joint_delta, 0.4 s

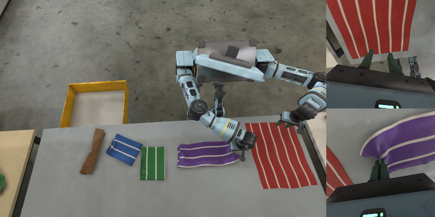R joints 130 -7 -95 54 95 -93 59, 586 53 849, 0 -9 -100, 3 -100 9, 3. L joints 139 65 -86 111 105 -103 31, 460 333 948, -2 -5 -100, -30 -95 5, 41. Torso joints 296. Base. Camera 863 -330 2000, -45 -5 -89, -1 100 -5

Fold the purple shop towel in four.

R503505503503501495499497
